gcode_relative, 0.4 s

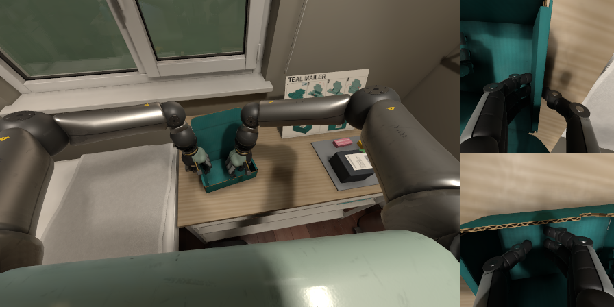R 480 -69 22, -2 11 -99, -25 96 12, 18, tips 0 -18 144, 23 19 146, 0 18 147, -23 18 147. L 488 94 42, 2 -10 -100, -25 96 -10, 12, tips 0 14 143, 23 -16 146, 0 -16 146, -23 -16 146. Base. Head -5 55. Camera 124 -6 670, 57 -5 -82, -9 -100 0

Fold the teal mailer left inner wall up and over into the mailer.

T1 G91 G1 X0.0 Y0.0 Z0.0 A0.0 B0.0 C0.0 S29.8
T1 M100 (thumb) 0.0 -1.0 0.1
T2 G91 G1 X-0.6 Y0.4 Z-1.3 A0.0 B0.0 C0.0 S0.4
T2 M100 (thumb) 0.0 -2.5 -1.1
T2 M100 (index) 0.0 1.0 0.6
T2 M100 (middle) 0.0 2.0 -0.4
T2 M100 (ring) 0.0 1.1 0.0
